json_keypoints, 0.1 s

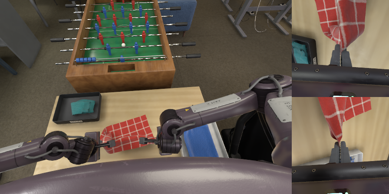R 301 -91 141, 33 0 -94, 94 1 33, 2. L 298 200 140, 33 0 -94, -94 -1 -33, 2. Base. Camera 123 -4 814, 52 -4 -85, -7 -100 0
{"right": {"points": [261.2, -90.4, 254.0, 290.4, -90.6, 137.1, 310.9, -90.5, 144.2]}, "left": {"points": [258.4, 199.6, 253.2, 287.5, 199.7, 136.3, 308.4, 199.9, 143.6]}, "base": [0.0, 0.0, 0.000]}

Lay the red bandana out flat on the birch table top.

{"right": {"points": [222.6, -90.9, 216.0, 248.8, -90.7, 98.5, 267.9, -90.5, 104.4]}, "left": {"points": [221.1, 199.1, 215.3, 247.6, 199.4, 97.9, 266.7, 199.6, 103.9]}, "base": [0.0, 0.1, 0.000]}
